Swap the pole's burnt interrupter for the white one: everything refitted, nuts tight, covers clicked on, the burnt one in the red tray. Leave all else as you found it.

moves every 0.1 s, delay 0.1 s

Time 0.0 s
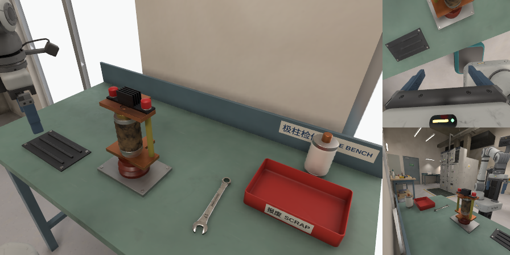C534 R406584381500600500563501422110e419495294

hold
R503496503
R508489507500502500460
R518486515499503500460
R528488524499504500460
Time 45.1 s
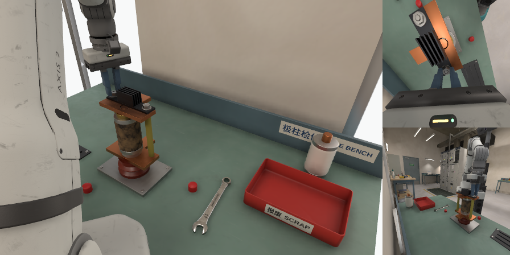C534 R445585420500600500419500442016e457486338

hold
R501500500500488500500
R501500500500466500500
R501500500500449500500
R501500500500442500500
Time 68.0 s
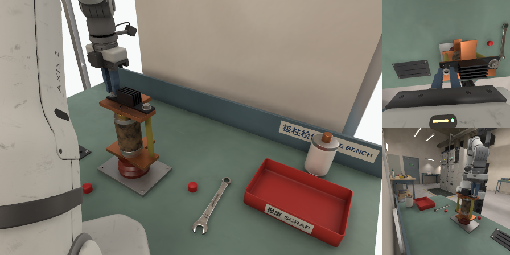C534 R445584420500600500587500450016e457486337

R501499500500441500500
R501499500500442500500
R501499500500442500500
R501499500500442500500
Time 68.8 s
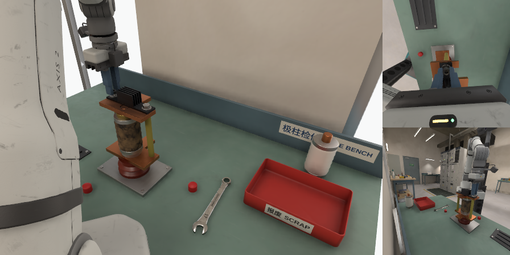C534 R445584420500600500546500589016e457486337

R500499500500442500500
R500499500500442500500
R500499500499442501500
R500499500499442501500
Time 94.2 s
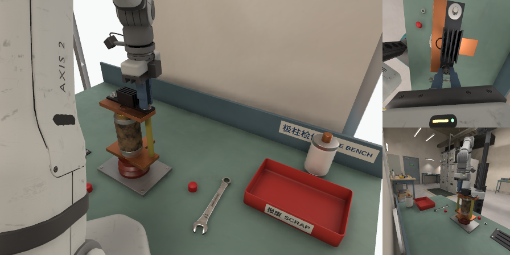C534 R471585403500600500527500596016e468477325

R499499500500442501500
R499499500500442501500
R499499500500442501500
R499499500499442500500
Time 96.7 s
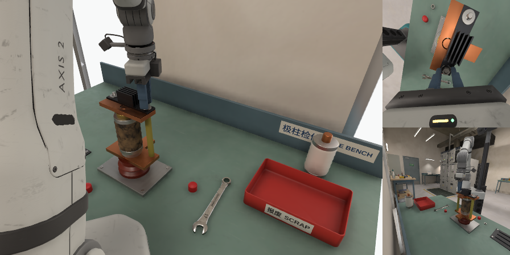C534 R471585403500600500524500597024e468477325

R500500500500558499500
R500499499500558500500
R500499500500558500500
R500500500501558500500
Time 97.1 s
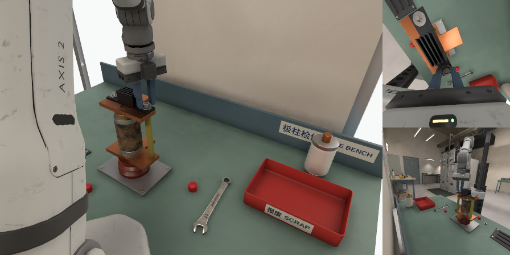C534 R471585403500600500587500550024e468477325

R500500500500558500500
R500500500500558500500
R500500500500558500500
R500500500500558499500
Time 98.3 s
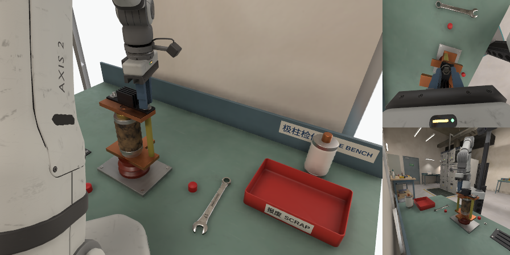C534 R471585403500600500468500405024e468477325

R500500499500546500500
R500500500500524500500
R500499500500507500500
hold
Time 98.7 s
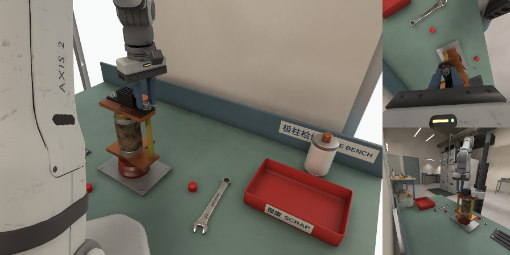C534 R471585403500600500419500441024e468477325

R500500500500500499476
hold
hold
hold
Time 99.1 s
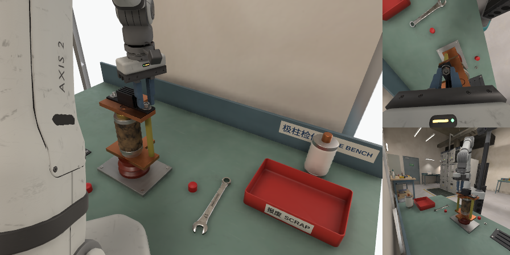C534 R471585403500600500419500442017e468477325

hold
hold
R500500500500488501500
R500500500500467501500
R500500500500449501500
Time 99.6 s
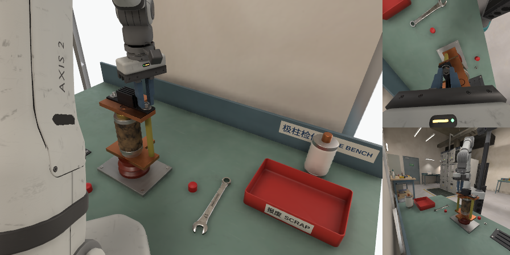C534 R471585403500600500422500438016e468477325

R500500500500443500500
R500500500500442500500
R500500500500442500500
R500500500499442501500
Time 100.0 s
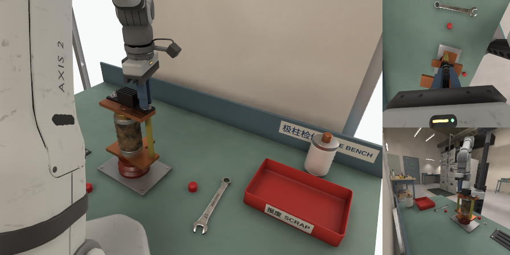C534 R471585403500600500484500401016e468477324

R500500500499442501500
R500500500500442500500
R500500500500442500500
R500500500500442500500
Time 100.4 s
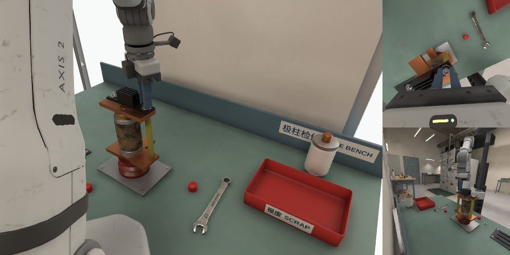C534 R471585403500600500561500420016e468477324

R500500500499442500500
R500500500499442500500
R500500500500442501500
R500500500500442501500
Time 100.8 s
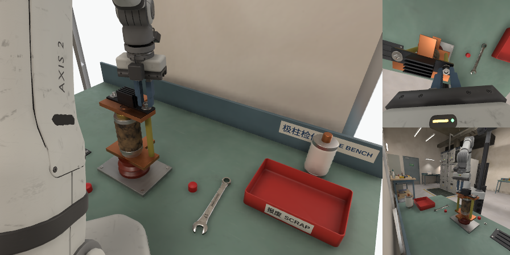C534 R471585403500600500599500488016e468477324

R500500500500442500500
R500500500500442500500
R500500500499442500500
R500500500499442500500
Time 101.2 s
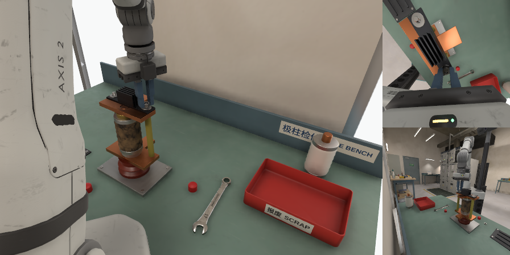C534 R471585403500600500577500564016e468477324

R500500500500442500500
R500500500500442501500
R499500500499442501500
R499500500500442500500
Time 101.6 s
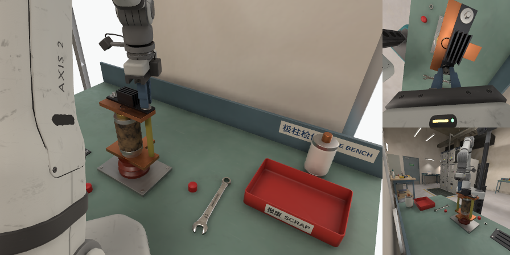C534 R471585403500600500508500600016e468477324

R500500500500442500500
R500500500500442500500
R500500500499442501500
R500500500499454500500
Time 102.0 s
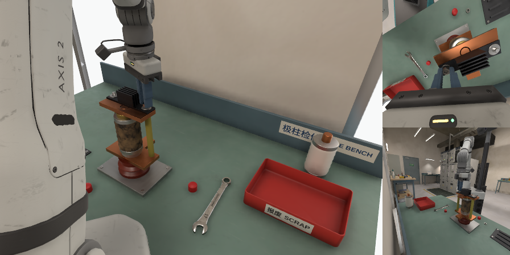C534 R471585403500600500433500575016e468477324

R500500500500475500500
hold
hold
hold
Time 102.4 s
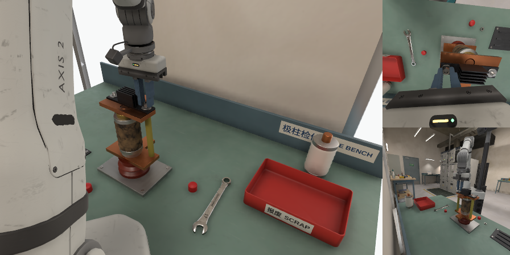C534 R471584403500600500409500541016e468477324

R500500500500500500510
R500500500500500500508
hold
hold
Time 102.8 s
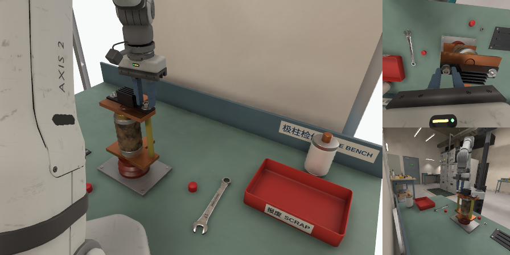C534 R471585403500600500409500541025e468477324

R500499500500512500500
R500500500500534500500
R500500500500551500500
R500500500500557500500
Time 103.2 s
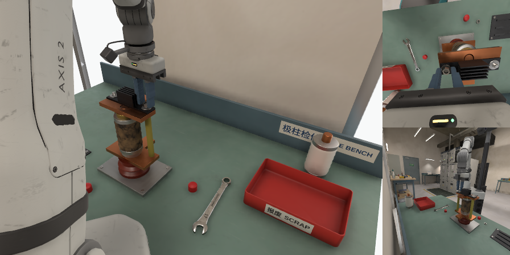C534 R471585403500600500424500565024e468477324

R500499500500558499500
R500500500500558499500
R499500500500558499500
R500500500501558500500
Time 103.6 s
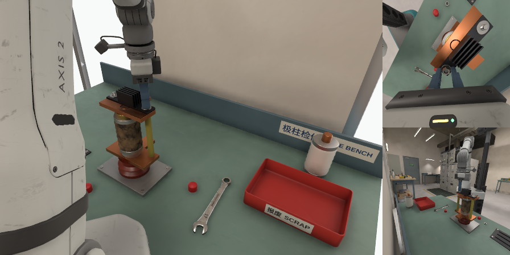C534 R471585403500600500494500600024e468477325

R500500500501558500500
R500500500500558500500
R500500500500558500500
R500500500500558500500
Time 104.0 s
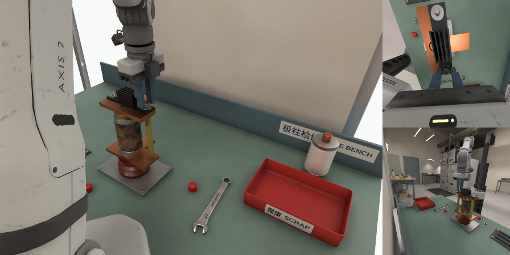C534 R471585403500600500568500573024e468477324

R500499499500558500500
R500499499500558500500
R500500500500558499500
R500500500500558499500
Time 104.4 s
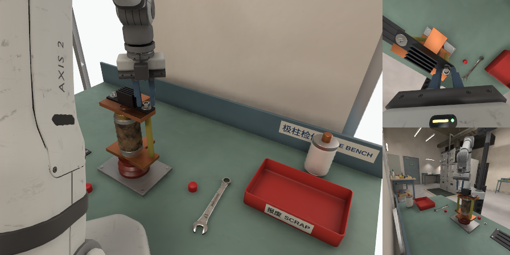C534 R471584403500600500600500502024e468477324

R500500500500558500500
R500500500500558500500
R500500500500558500500
R500500500500558500500
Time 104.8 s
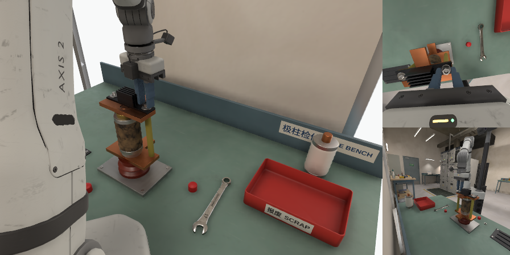C534 R471585403500600500570500429024e468477324

R500500500501558500500
R500500500501558499500
R500499500500558499500
R500499500500558500500
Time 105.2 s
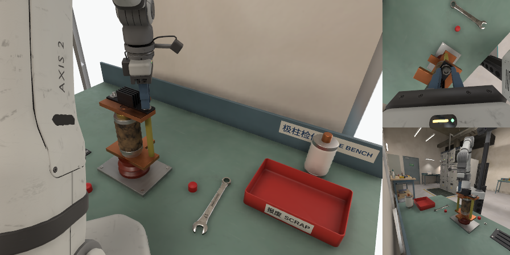C534 R471585403500600500498500400024e468477324

R500500500500558500500
R500500500500558500500
R500500500500546500500
R500500500501524500500
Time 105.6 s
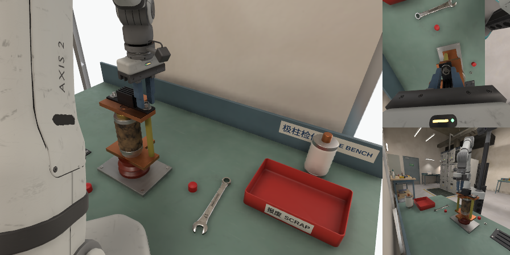C534 R471584403500600500427500432024e468477325

hold
R500500500500501500500
R500500500499500500476
hold
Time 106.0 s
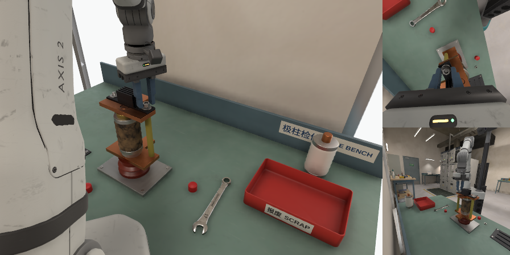C534 R471585403500600500419500442024e468477324

hold
hold
hold
hold
R500499500500488500500
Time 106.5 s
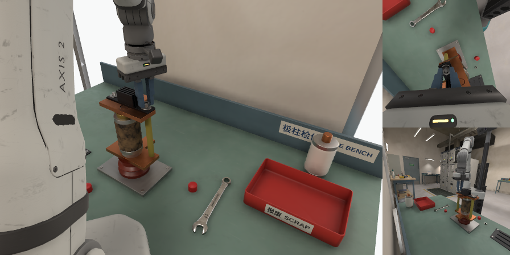C534 R471585403500600500419500441016e468477325

R500499500500467500500
R500499500500450500500
R500499500500443500500
R500499500500442501500
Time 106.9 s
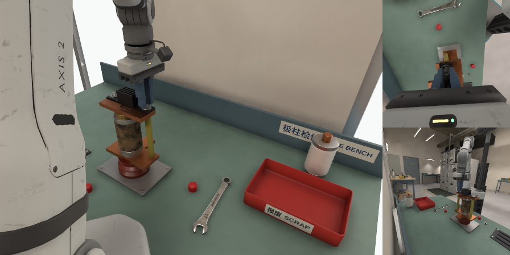C534 R471585403500600500447500415016e468477325

R500499500500442501500
R500499500500442501500
R500499500500442500500
R500499500500442500500
